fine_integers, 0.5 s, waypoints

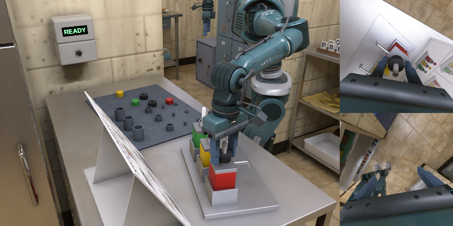R 332 -380 1088, 0 0 -100, 0 -100 0, 110. L 115 786 1029, 0 0 -100, 62 78 0, 48. Base. Camera 74 1440 1475, 24 -86 -45, -97 -25 -2
33200,-37970,108795,-31413,-7,-2,11000,11546,78607,102918,-10361,-29628,37,4816,0,0,0

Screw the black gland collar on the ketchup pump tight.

33201,-37971,108795,-31411,-4,-4,11000,11554,78609,102912,6746,-30671,67,4816,8,-10,0
